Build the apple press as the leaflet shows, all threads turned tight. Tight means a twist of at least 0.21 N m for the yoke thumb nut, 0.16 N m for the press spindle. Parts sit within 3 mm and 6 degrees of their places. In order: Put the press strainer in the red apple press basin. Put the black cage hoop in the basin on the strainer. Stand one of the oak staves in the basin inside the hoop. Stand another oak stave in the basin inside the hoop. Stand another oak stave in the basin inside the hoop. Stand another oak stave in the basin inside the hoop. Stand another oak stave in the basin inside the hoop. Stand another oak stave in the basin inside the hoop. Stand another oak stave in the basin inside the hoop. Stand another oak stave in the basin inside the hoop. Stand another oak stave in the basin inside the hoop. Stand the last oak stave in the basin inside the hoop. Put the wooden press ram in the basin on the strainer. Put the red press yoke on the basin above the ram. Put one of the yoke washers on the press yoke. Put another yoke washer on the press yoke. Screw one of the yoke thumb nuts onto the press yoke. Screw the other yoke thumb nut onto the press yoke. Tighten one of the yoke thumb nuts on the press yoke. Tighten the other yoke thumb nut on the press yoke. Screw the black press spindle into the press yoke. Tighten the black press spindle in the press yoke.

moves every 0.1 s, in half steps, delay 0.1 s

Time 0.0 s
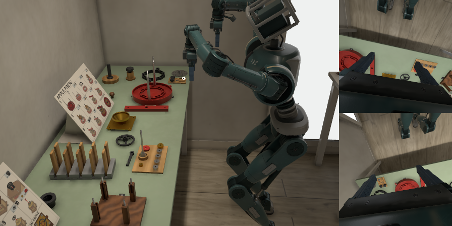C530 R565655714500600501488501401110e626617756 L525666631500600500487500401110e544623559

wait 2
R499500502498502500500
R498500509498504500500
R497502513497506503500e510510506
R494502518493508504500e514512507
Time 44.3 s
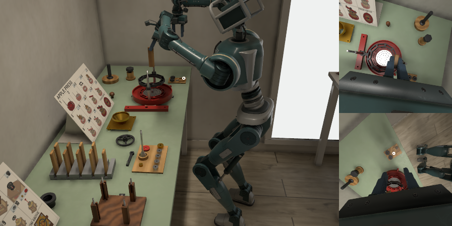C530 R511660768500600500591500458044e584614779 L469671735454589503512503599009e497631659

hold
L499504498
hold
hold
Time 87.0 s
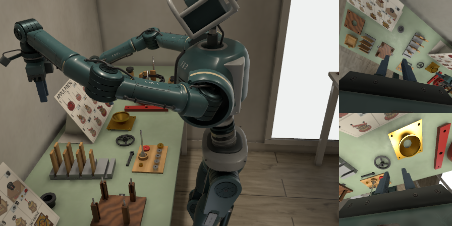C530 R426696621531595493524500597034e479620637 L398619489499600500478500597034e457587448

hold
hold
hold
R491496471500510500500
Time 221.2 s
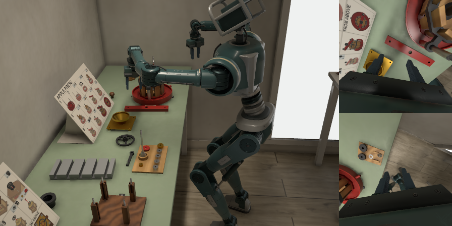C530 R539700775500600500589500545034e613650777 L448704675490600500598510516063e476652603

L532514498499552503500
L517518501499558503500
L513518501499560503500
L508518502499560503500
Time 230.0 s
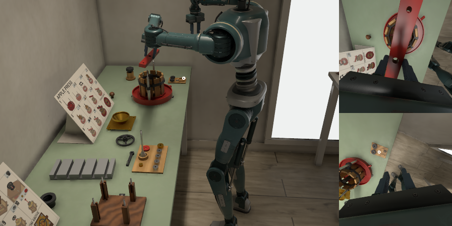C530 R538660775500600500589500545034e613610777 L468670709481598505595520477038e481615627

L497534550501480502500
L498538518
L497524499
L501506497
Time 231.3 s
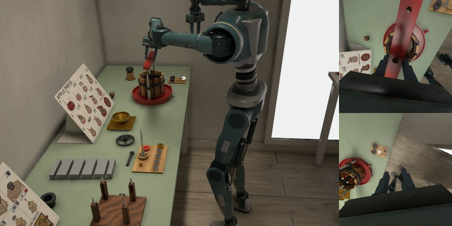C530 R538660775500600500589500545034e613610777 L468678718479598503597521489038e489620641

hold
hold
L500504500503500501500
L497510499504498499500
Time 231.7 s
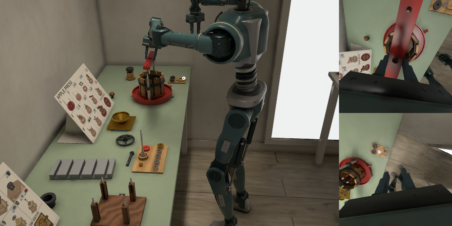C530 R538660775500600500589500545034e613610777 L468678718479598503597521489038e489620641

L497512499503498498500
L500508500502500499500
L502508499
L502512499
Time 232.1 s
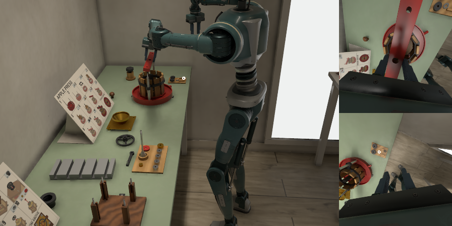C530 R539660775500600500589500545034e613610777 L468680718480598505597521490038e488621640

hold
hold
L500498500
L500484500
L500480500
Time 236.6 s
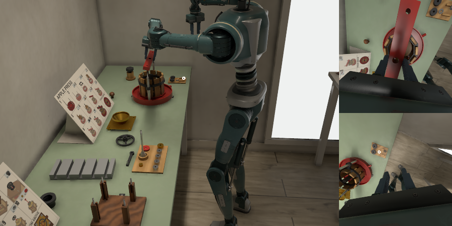C530 R538660775500600500589500545034e613610777 L468678718481597512597521490038e486621637

L499506498
L500506500
L500508500
L500512500
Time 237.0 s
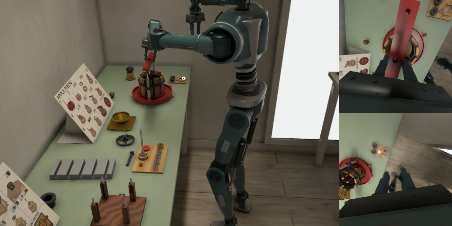C530 R539660775500600500589500545034e613610777 L467679718481597512597521489038e486621636

L500514500502500499500
hold
hold
L500498500
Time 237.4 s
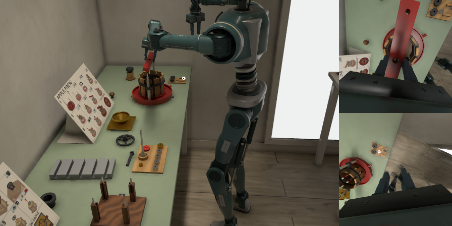C530 R539660775500600500589500546034e613610777 L467679718481597513597521489038e486622636

L500486500
L500482500
hold
hold
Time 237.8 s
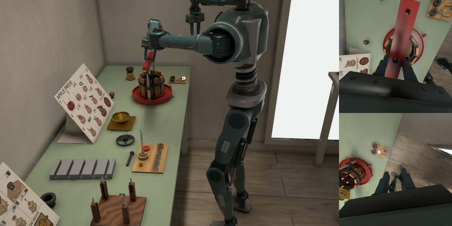C530 R538660775500600500589500545034e613610777 L467678718481597513597520489038e485621636

hold
hold
L503500501501502502500
L504504499
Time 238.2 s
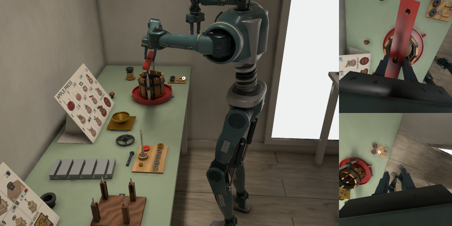C530 R538660775500600500589500545034e613610777 L467678718481597513597520489038e485621636

L503506501
L500506500
L502506499
L502508499
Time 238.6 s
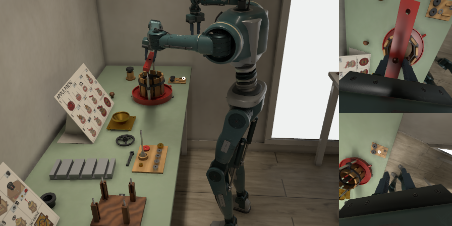C530 R538660775500600500589500545034e613610777 L468679718481597514597521489038e485622636

hold
hold
L500494500
L499480498
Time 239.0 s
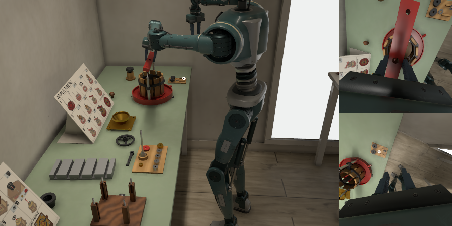C530 R539660775500600500589500546034e613610777 L468679718480597514597521489038e485622636

L499476498
hold
L503494501
hold
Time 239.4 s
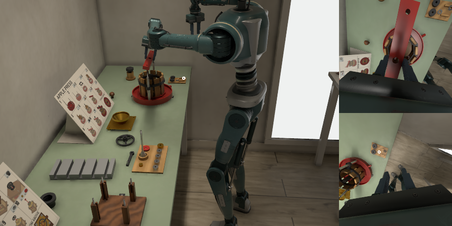C530 R538660775500600500589500545034e613610777 L468677718481597513597521489038e485620636

hold
hold
L500500500502500499500
L500504500
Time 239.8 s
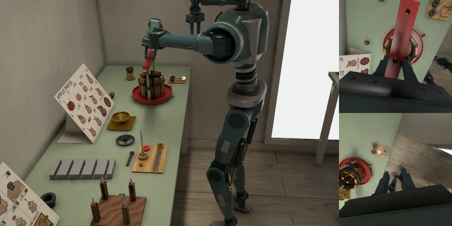C530 R538660775500600500589500545034e613610777 L468677718481597514597521489038e485620636

L498506501503500501500
L500506500
L500506500
L500506500
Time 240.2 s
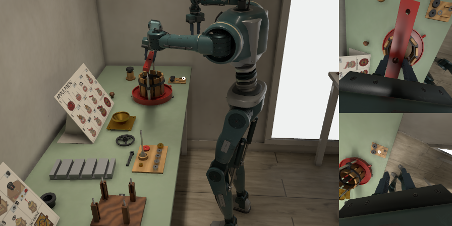C530 R538660775500600500589500545034e613610777 L467679718481597515597521489038e485621635

L501508502
L502512499
hold
hold
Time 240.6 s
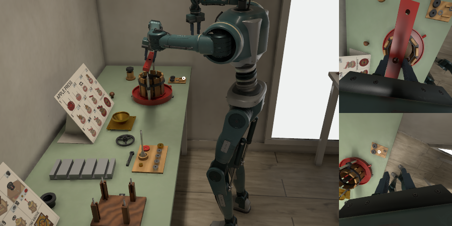C530 R539660775500600500589500545034e613610777 L467679718480597515597522489038e485622635

L500498500
L500484500
L500482500
hold
hold
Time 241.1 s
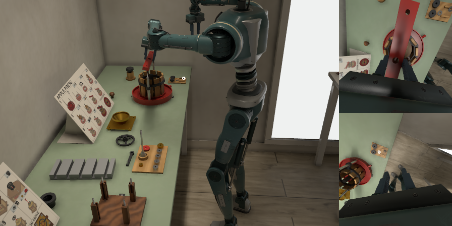C530 R538660775500600500589500545034e613610777 L467678719481597515597521489038e485621635

hold
hold
L502494499500500488500
L504494499497500478500
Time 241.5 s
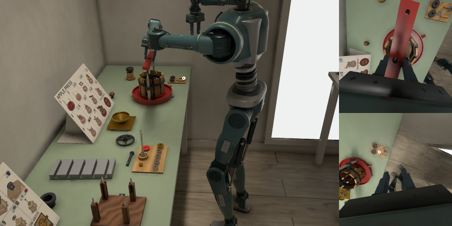C530 R538660775500600500589500545034e613610777 L467678718484598515598518489038e485621635

L503496501497500473500
L503496501496500476500
L502496499498500487500
hold
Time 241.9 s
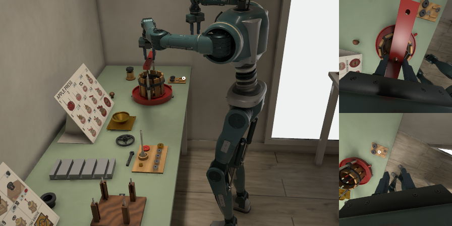C530 R538660775500600500589500545034e613610777 L468678718500599512599501489038e487622639

hold
hold
hold
L500500500502500499500
L497506499
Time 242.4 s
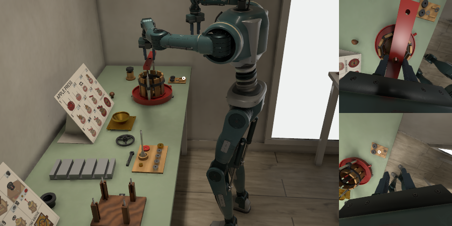C530 R538660775500600500589500545034e613610777 L468678718500599512599501489038e487622639

L499508498
L500508500
L500506500
L500506500
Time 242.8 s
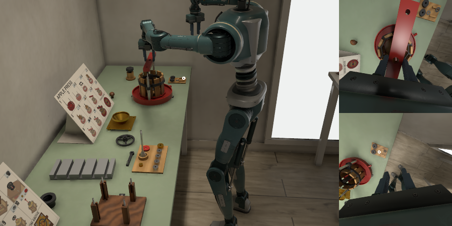C530 R538660775500600500589500545034e613610777 L468680718501599513599501489038e487623638

hold
L500500500
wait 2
L500512500
L502526499
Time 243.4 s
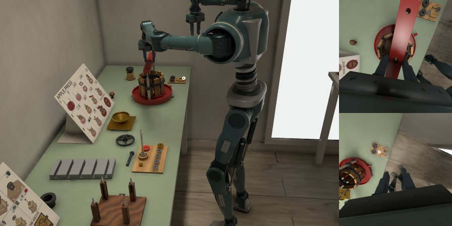C530 R538660775500600500589500545034e613610777 L468681718501599513599501489038e487624638

L502536499
L502542499
L502546499
L502544499
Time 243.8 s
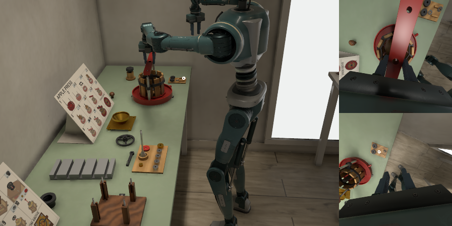C530 R539660775500600500589500545034e613610777 L468684718500599514599502489038e487626638

hold
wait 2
L502514499
L502510499
L503508498
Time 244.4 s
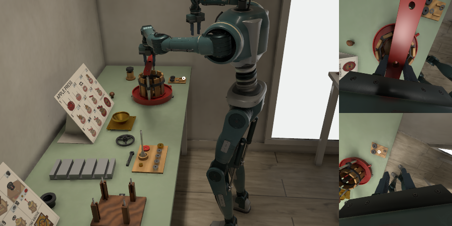C530 R539660775500600500589500545034e613610777 L468687718500599514599501489038e488627639

L503508498497502499500
hold
L506508498
hold
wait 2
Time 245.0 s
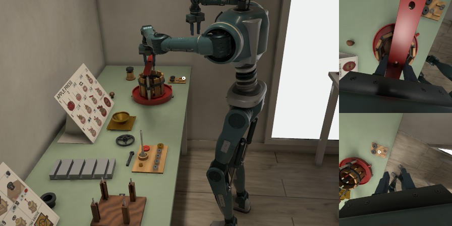C530 R538660775500600500589500545034e613610777 L468687718500599513599501489038e488627639

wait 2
L504502499
L503494501499500498500
L502490499496500498500
L502486499492500498500
L500482500490500499500
L500484500491500501500
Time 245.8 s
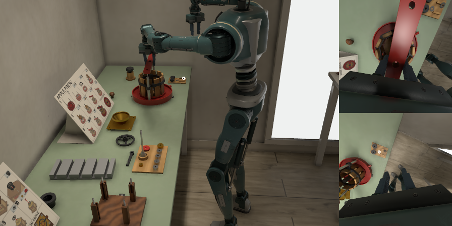C530 R538660775500600500589500545034e613610777 L468686718501600509599500489038e489626641

hold
L502494499
L502496499500500500500
L500496500
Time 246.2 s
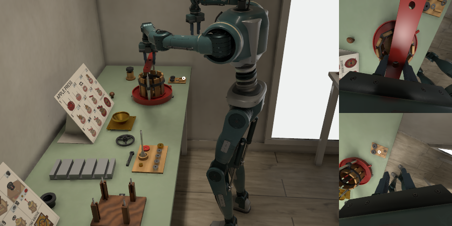C530 R538660775500600500589500545034e613610777 L468685718501600506599500489038e491625643

hold
hold
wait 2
L499498498498502501500
L499500498496502501500
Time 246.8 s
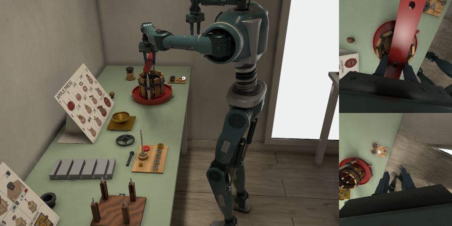C530 R538660775500600500589500545034e613610777 L468685718501600506599500489038e491625644

L500502500
L500502500498500501500
L500502500498500501500
L500500500
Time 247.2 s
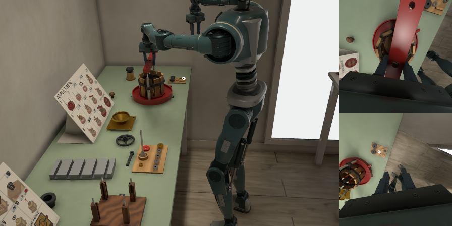C530 R538660775500600500589500545034e613610777 L468686718501600504599500488038e492625645

hold
hold
hold
L499510498
L499524498
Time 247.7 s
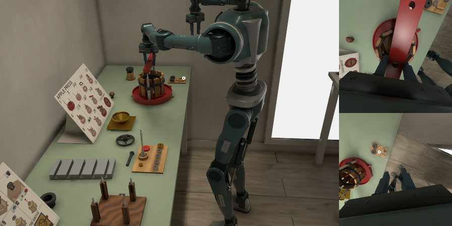C530 R538660775500600500589500545034e613610777 L468687718501600503599500488038e493625646

L499530498
L500526500
L500522500
L500516500
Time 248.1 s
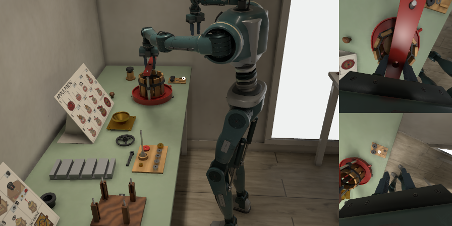C530 R538660775500600500589500545034e613610777 L468693718501600503599500488038e493628646

L500506500
hold
hold
L500496500
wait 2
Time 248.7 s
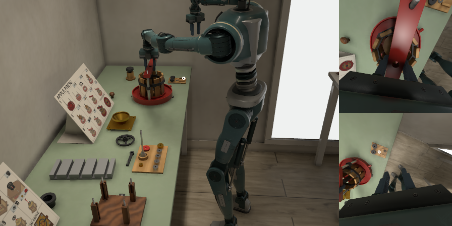C530 R538660775500600500589500545034e613610777 L468695718501600503599500488038e494630646

hold
R500500500500500500497 L500500500500500500524
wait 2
R500500500
hold
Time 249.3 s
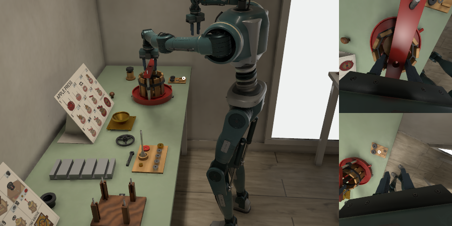C530 R538660775500600500589500545031e613610777 L468695718501600504599500488057e494630647

hold
R500500500 L500500500
R493520500504504502500 L502480499
R482548498510510505500 L501454497
R470574498520518508500 L491434482498500501500
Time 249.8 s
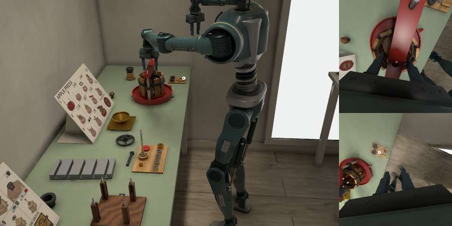C530 R538662775499600501590500544031e613610777 L468694718501600503599500488062e494629646

R463590498527524511500 L481428460
R458600499532528512500 L471434433
R458602499537532512500 L462446413499500498500
R461602499540534510500e414524496 L457458401497500499500
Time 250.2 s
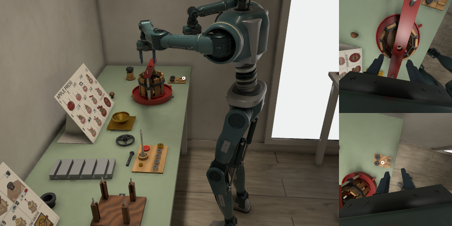C530 R531680775494598520596500529031e606614778 L464679710500600503599500488062e486622636

R462602501540534507500 L457462401
R463602502539532505500 L457464401497500499500
R467602500538530504500 L454466401
R473596499532526501500 L454468401497500499500
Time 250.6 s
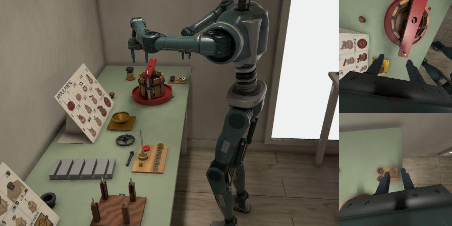C530 R523702775498588547600499504031e585622775 L455670689500600502599500488062e478618616

R480588499523518499500 L456468400497500499500
R490570499513510501500 L460470406
R497554499 L464474416497500499500
R500530500e489512490 L472480435
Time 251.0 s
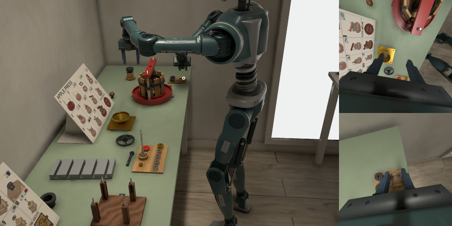C530 R518721775506578562599500490031e570635767 L445664668500600500599500488062e475615599

R500512500 L478484452
L487492473
hold
hold
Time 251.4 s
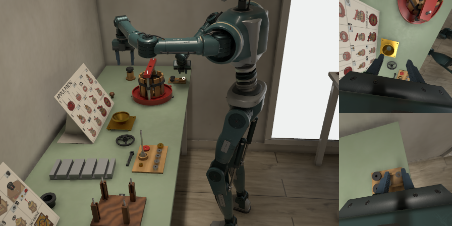C530 R518725775506578562599500490031e568637766 L440660657500600500599500488062e476613591

hold
hold
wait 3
L498502501
hold
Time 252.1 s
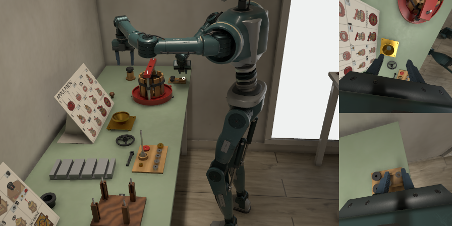C530 R518725775506578562599500490031e569637766 L440660657500600499599500488062e476613591

hold
hold
R504518488499500498500
R507536478498500497500
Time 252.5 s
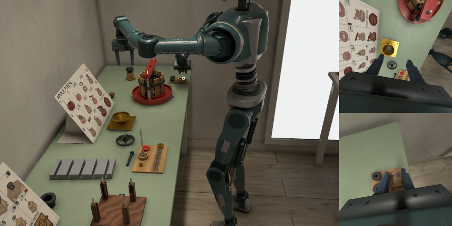C530 R519727774506578562599500490031e568637766 L440661657500600499599500488062e476613592

R507544488
R504540507
R503530515
R502520513
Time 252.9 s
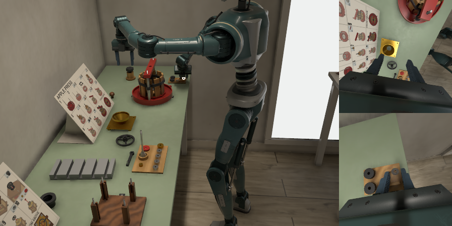C530 R520734774508579561599499490031e567641764 L440661657500600499599500488062e476613592

R500510507
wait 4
R500502500
hold
hold
L500500500
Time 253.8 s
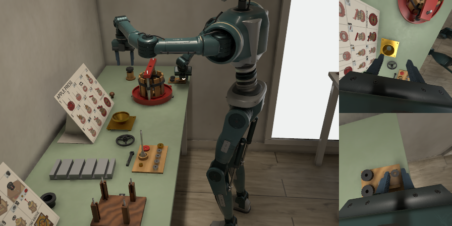C530 R520736775507579561599499490031e567643763 L440661657500600499599500488062e476613592

hold
hold
R500502500499500498469
hold
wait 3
